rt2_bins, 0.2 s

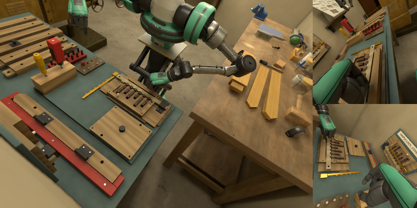R 418 -207 1069, 0 1 -100, 64 77 1, 9, tips 15 30 124, 16 64 126, 6 43 74, -10 40 66, -22 39 59. L 333 161 885, 7 -13 -99, -50 85 -15, 0, tips 21 -44 80, 18 -46 124, 6 -43 74, -10 -40 66, -23 -39 60. Base. Camera 907 410 1515, -61 -20 -77, -54 82 21

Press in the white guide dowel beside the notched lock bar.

0 128 128 128 128 128 128 232 128 128 128 128 128 128 128 128 128 128 128 128 128 128 128 128 127 125 128 128 128 255 128 128 128 128 128 128 128 128 128 128 128 128 128 128 128 128 128 128
